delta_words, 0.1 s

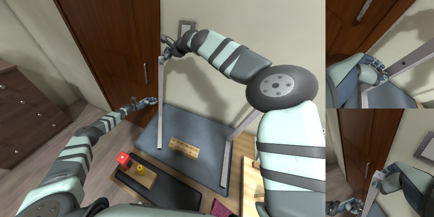R -8 249 548, -58 80 11, 4 -11 99, 7, tips 12 29 103, 12 61 104, 5 38 53, -8 36 47. L -49 540 554, 100 0 -9, -8 -25 -97, 18, tips 13 -24 104, 20 -55 105, 5 -55 105, -8 -34 55. Base. Head 6 48. Camera 701, 0 74 67, 100 0 0

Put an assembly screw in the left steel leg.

R down 2 away 1 tipaway 0 close 7t502533481i513447460m500500500r500500500 L right 0 tipaway 0 open 1t500499500i500500500r500500500 B500500500
